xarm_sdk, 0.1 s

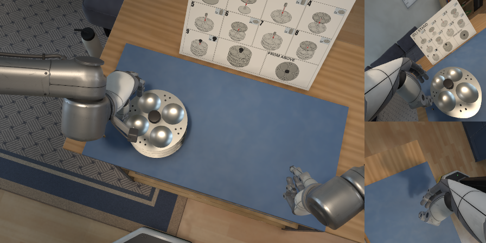R 520 -280 133, 64 38 -67, -58 -34 -75, 16, tips 16 34 134, 25 67 135, 7 67 135, -11 43 71. L 550 157 225, 0 0 -100, -100 3 0, 46, tips 13 -19 134, 26 -82 135, 7 -82 135, -11 -44 71. Base. Camera 314 -44 1039, 27 8 -96, 30 -95 0
right.set_servo_cartesian([519.7, -279.5, 132.9, -131.8, 0.0, -59.8])
right.set_gripper_position(135)
right.move_thumb(15.9, 34.3, 133.8)
right.move_index(25.2, 66.7, 135.1)
right.move_middle(7.1, 67.2, 135.2)
right.move_ring(-10.6, 43.4, 71.1)
left.set_servo_cartesian([550.4, 156.8, 225.2, -179.8, 0.0, -91.6])
left.set_gripper_position(377)
left.move_thumb(13.5, -19.5, 133.9)
left.move_index(25.7, -81.7, 135.1)
left.move_middle(6.5, -81.6, 135.1)
left.move_ring(-10.8, -43.6, 71.3)
base.move(0.0, 0.0, 0.0)

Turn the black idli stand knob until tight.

right.set_servo_cartesian([519.9, -279.1, 132.8, -131.8, 0.0, -59.8])
right.set_gripper_position(136)
right.move_thumb(15.5, 34.2, 133.8)
right.move_index(25.0, 66.8, 134.4)
right.move_middle(7.2, 67.2, 135.3)
right.move_ring(-10.6, 43.5, 71.6)
left.set_servo_cartesian([550.8, 207.9, 244.5, -180.1, 0.0, -91.5])
left.set_gripper_position(378)
left.move_thumb(13.5, -19.9, 133.9)
left.move_index(25.8, -81.9, 135.1)
left.move_middle(6.7, -82.3, 135.1)
left.move_ring(-10.8, -43.6, 71.4)
